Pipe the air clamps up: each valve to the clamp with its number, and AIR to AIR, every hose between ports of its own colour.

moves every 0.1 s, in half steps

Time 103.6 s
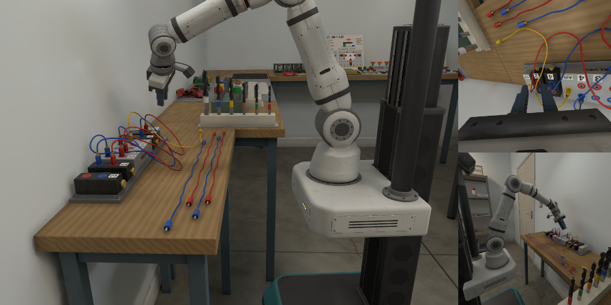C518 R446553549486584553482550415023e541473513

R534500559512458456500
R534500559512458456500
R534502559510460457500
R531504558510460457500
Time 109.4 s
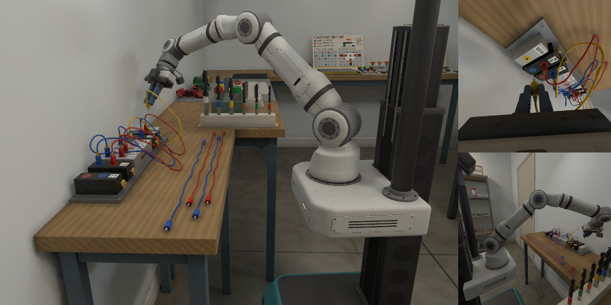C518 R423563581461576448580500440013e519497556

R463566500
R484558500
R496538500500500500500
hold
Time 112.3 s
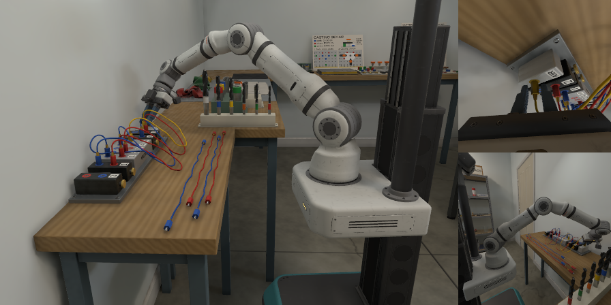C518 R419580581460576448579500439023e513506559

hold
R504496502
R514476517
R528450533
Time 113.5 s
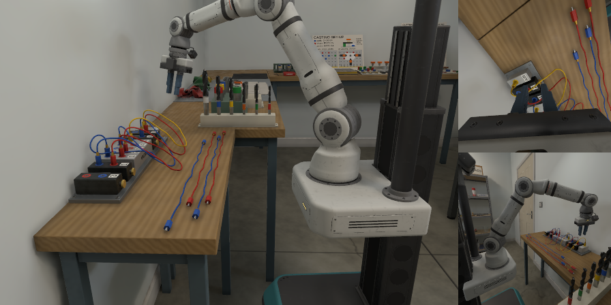C518 R449554584483598492589512457023e533481542

R565498433554482478500
R562504430554482478500
R562508430554482478500
R560512431554482478500
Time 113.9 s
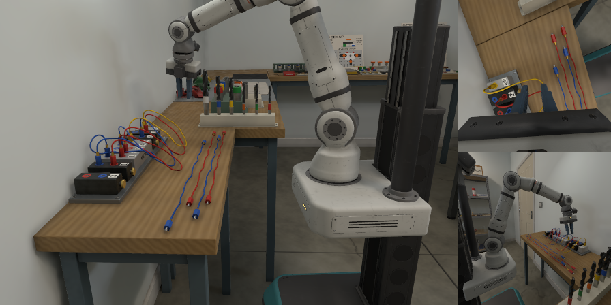C518 R462555570496596529596512473023e545472525

R564524434553484479500
R561538438553484479500
R553566456554484478500
R540588477553484479500
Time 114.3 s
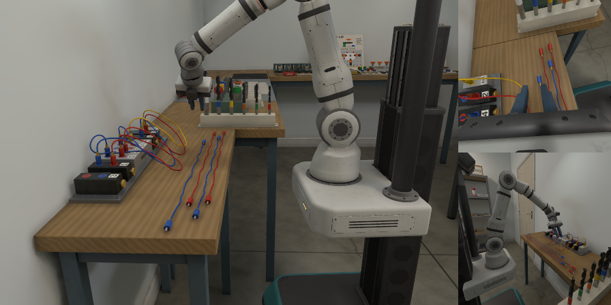C518 R474565560504577563599505488023e550469515

R523600501543486483500
R512596514530490488500
R505580518515496494500
R502558515
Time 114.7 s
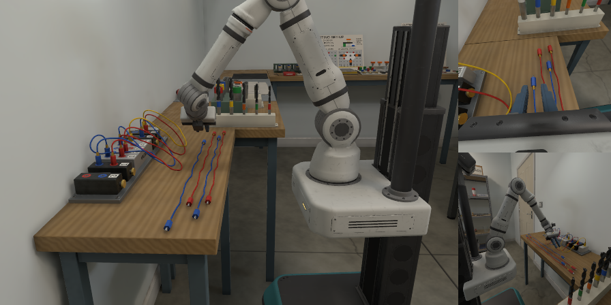C518 R476583562505564577600500494023e535475514

R500530509500500500500
hold
hold
hold
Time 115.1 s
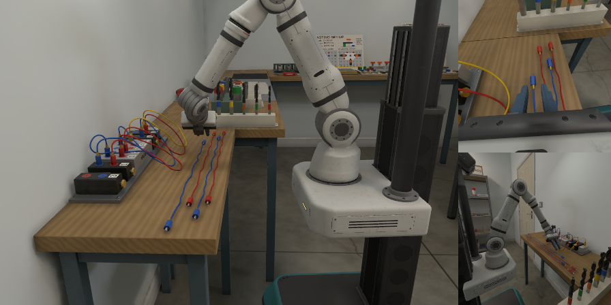C518 R476585563505564577600500494023e532477514

hold
R498518524
R495538549
R497550555
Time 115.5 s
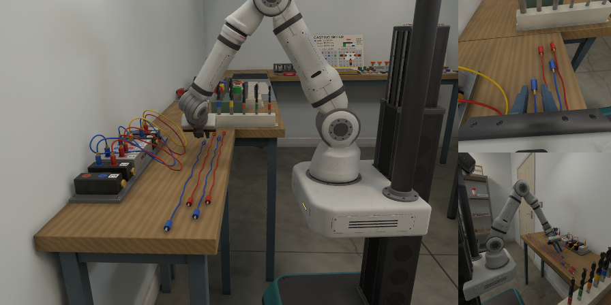C518 R475590569505564577600499494023e529478516

R499546539
R501534522
R501522511
R501510502
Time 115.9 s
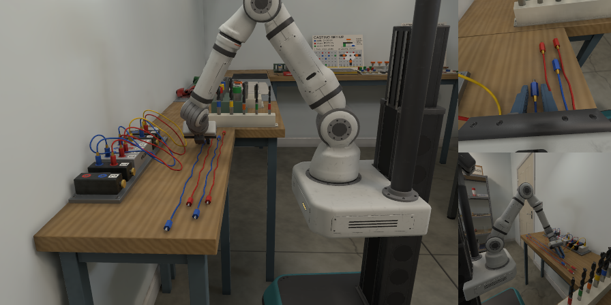C518 R475596573505564577600500494023e523482520

hold
hold
R500502500500500500477
hold
hold
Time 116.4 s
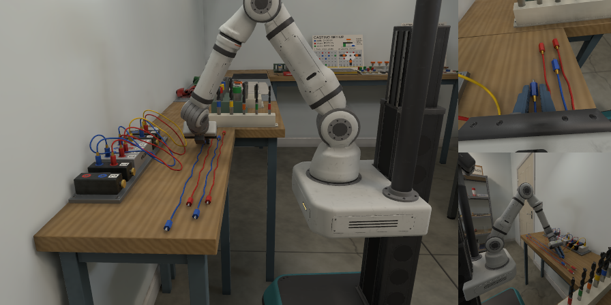C518 R476596573505564577600500494014e523482520

R497502499
hold
hold
R499486494
R497456483
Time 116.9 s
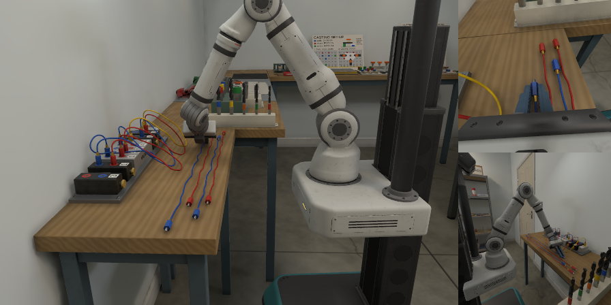C518 R475595572505564577600500494013e524482520

R496422472490506506500
R493400463474514515500
R483398457460520523500
R471408450456524527500
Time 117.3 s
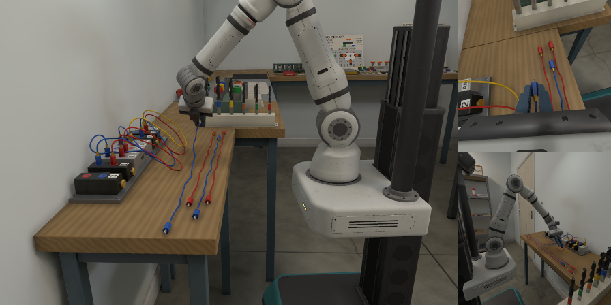C518 R473576564503578562598509483013e540473517

R459426445454526528500
R449444442451526528500
R444458442450524529500
R440466442451524530500
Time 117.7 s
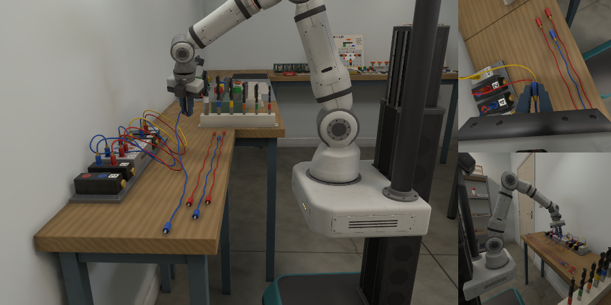C518 R463565552495594533590518461013e548470517

R440472442452526529500
R437478442451526528500
R435484443451526528500
R433486444452526529500
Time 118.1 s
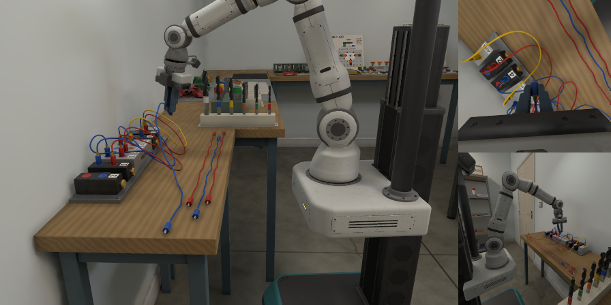C518 R450560540478598503577519440013e547471519

R432486442451526530500
R428488442450526529500
R421492441450526529500
R412498442452526529500
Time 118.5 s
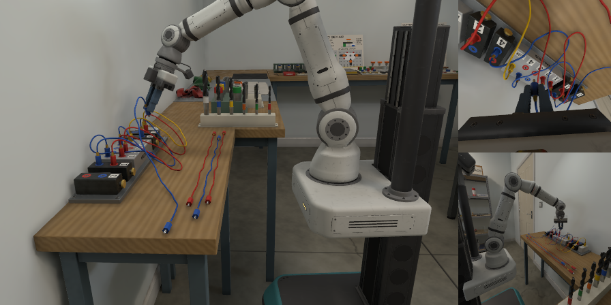C518 R434557528457587476562509422013e543472521

R403514451459522525500
R397532469469516518500
R406554484481508511500
R431570496491504505500
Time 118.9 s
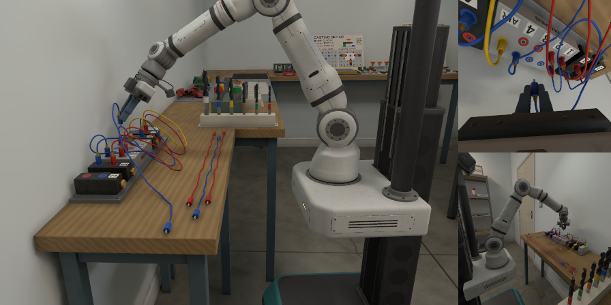C518 R415563522445576465554500416013e530478523

R463570500
R487560501
R497540499
hold
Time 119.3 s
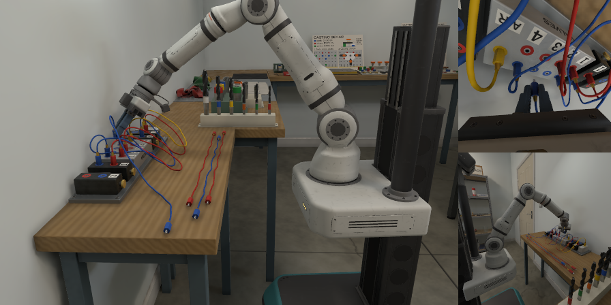C518 R411574523445576465553500415013e522483525

hold
hold
R502514499
R502526499
R502532499
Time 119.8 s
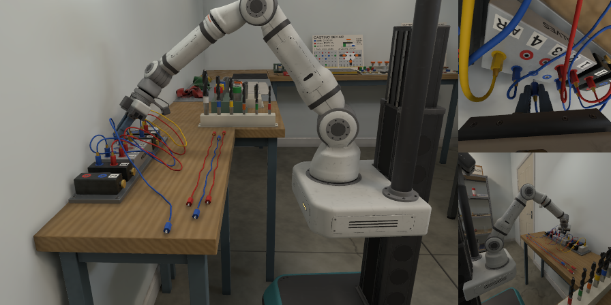C518 R411576522445576465553500415013e521484525

R500526500
R500528500501500497500
R502534499502498495500
R502544499504500491500
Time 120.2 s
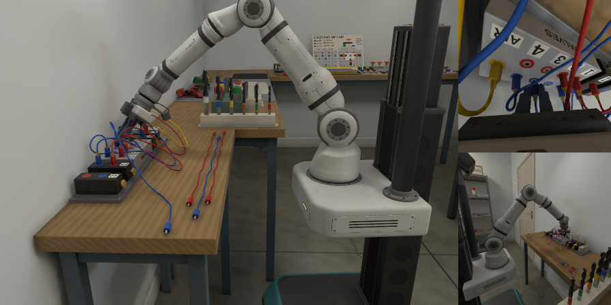C518 R411580522445576465553500415013e519486525

R499554498506500487500
R499554498
R502542499
R502528499502500495500
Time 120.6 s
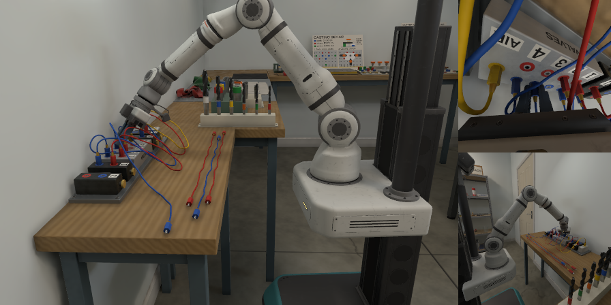C518 R411582522446577466553501415013e517487525

R503512501499500498500
R503502501497500499500
R503496501498500501500
hold
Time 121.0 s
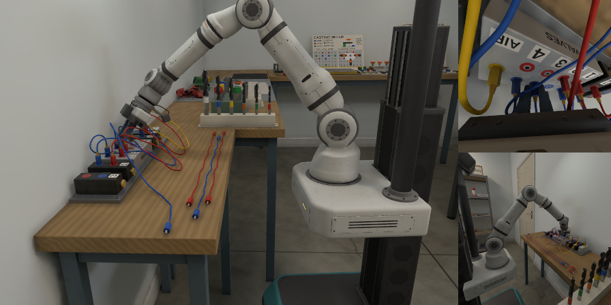C518 R411582522445576466553500415013e518486525

hold
R503494501498498501510
R503494501498498501505
hold
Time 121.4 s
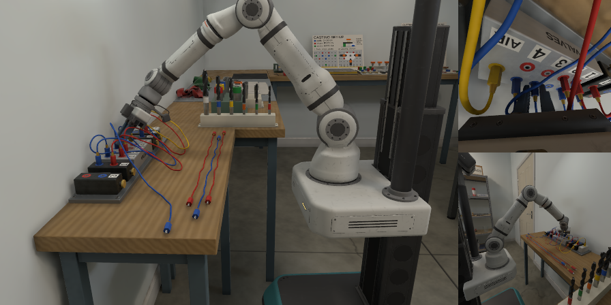C518 R411581522445576465554500416018e518486525

hold
R503498501
R518478511
R535452521
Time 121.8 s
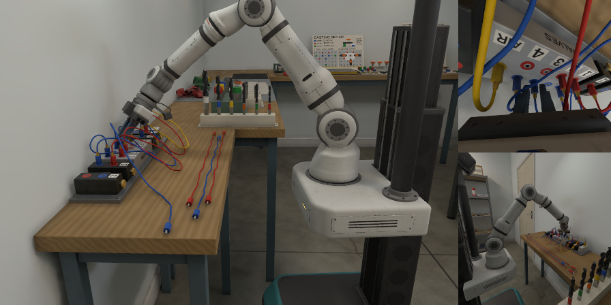C518 R414578524445576465554500416018e520485525

R556422530
R569408528498502497500
R579410501493514483500
R581424468487528468500
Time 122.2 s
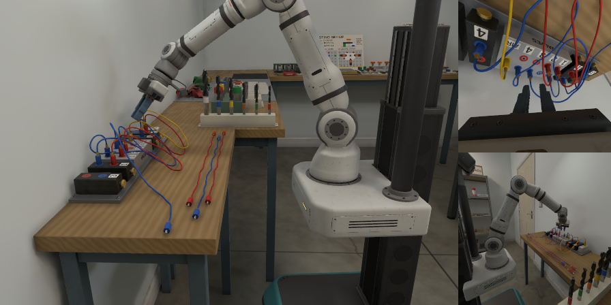C518 R428561527448578465548493413018e536476524

R571446434483536462500
R561466417481538458500
R550482410480538456500
R543488409480538456500
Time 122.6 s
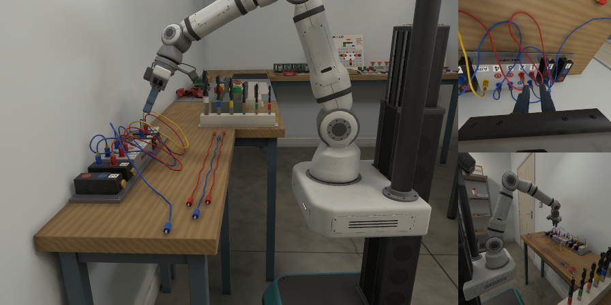C518 R440554510463587467518471406018e546471517

R537494412479536459500
R536496413479538459500
R534498414479538459500
R532500415478538457500
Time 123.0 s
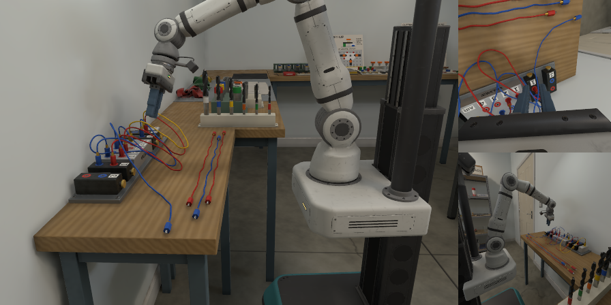C518 R447554493479590462483458411018e547470513

R529502417478538457500
R527504418481538458500
R529504417481538458500
R531506416479538459500
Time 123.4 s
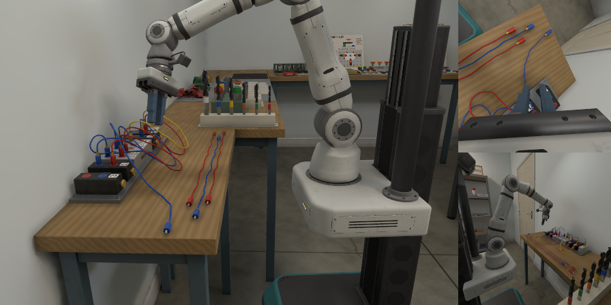C518 R453554476495588453447458426018e543471510

R530508419479538459500
R531510416479538459500
R530512414479538459500
R531516413479538459500
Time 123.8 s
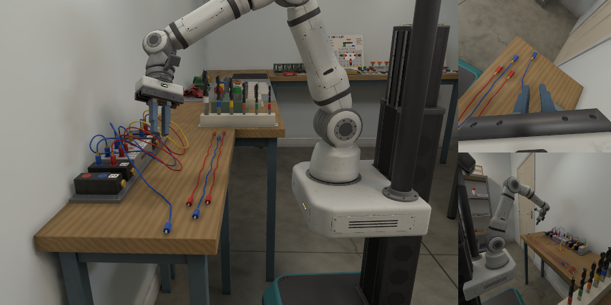C518 R460557459505581441419469450018e541473506

R530524412479538459500
R531536409479538459500
R528556415479538459500
R524574424480536461500
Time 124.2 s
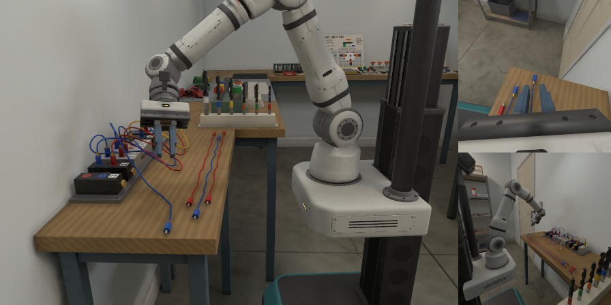C518 R466565441510569428403490477018e536475502

R516590443486526471500
R509592463490516483500
R504578479
R502558487499502498500
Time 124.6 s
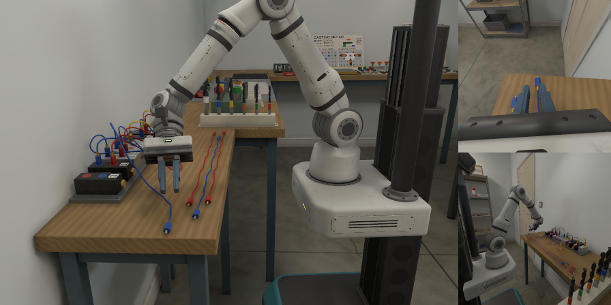C518 R467582433510563423401500488018e526481497

R502530492
hold
hold
R501500502
R500504496500502500505
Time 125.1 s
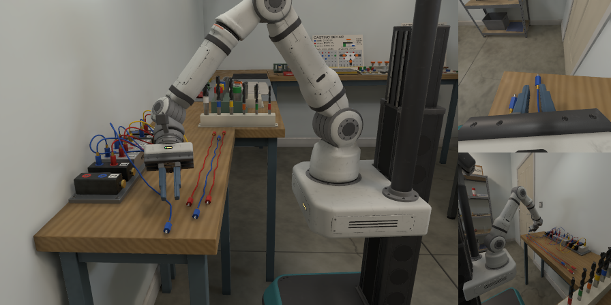C518 R467585433510564424401500487018e524482496

R496520477500510500500
R495538455500516500500
R496548449501514502500
R498546460
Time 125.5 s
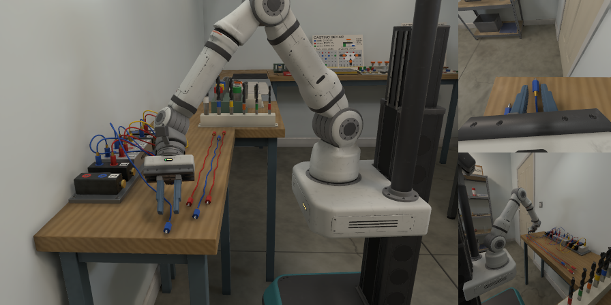C518 R467591425504564423400500496023e522485491

R500536479
R501524493
hold
R502504499
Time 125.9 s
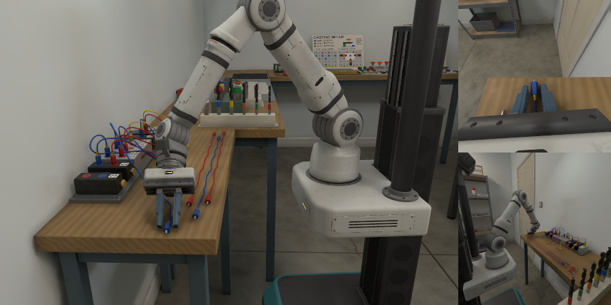C518 R466596423502564423400499496023e519487489

hold
hold
R502504499502500499477
hold
hold
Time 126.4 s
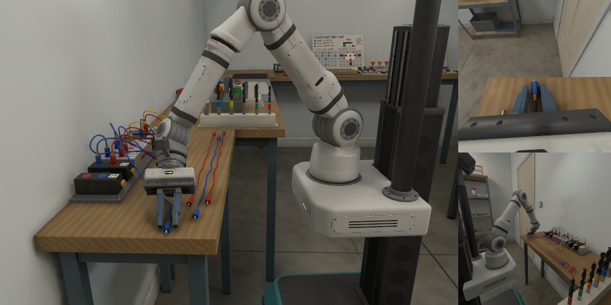C518 R467596423503564423400500496017e520487489

R500504500500500500500
hold
hold
R498486505
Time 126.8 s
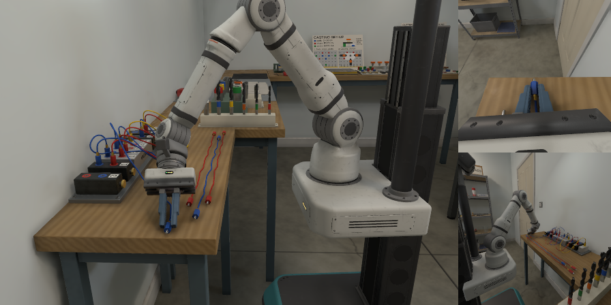C518 R467596423503564423400500496013e519487489

R499458514
R498424524512496505500
R498402533533490509500
R490400540550486515500
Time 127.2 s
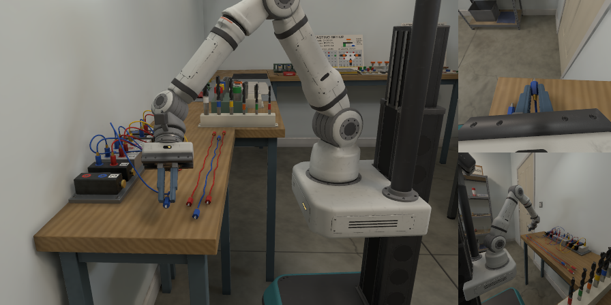C518 R466581428503574433400497492013e529480493

R482410545557484519500
R470426549558484518500
R462440554558486518500
R456450557558486518500
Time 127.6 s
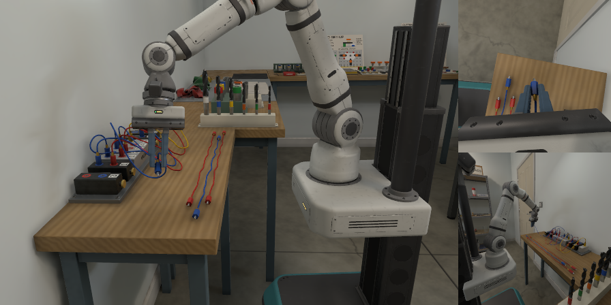C518 R460567439498595467403490478013e538475494

R451460560558486518500
R449468561561486518500
R447476560561484518500
R444478559558484518500
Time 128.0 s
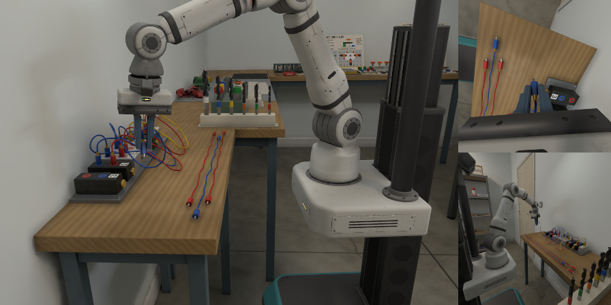C518 R450560451486599507407490464013e537477489

R439482562558484518500
R433486564558484518500
R426492560560486517500
R414508551555486515500
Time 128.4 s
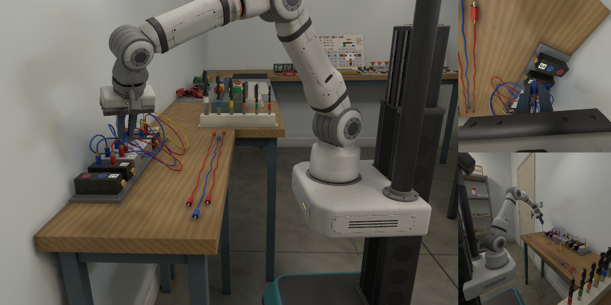C518 R436557463473586542412496452013e530482484

R403528536545488514500
R412548523531492510500
R433564512516496505500
R462568506
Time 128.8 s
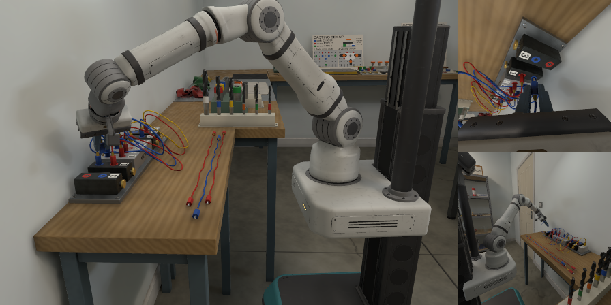C518 R420567467466576556415501447013e518493477

R483558503
R496538500
hold
hold
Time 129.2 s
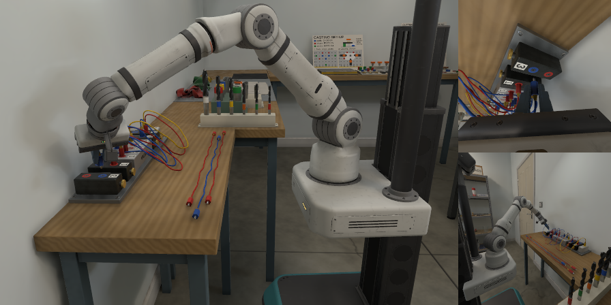C518 R418574467466576556415501447013e514497476

hold
hold
hold
hold
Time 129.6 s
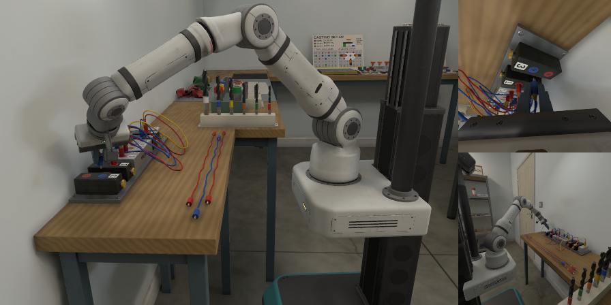C518 R418574467466576556415501447013e514497476

hold
R502512499
R502524499
R502528499
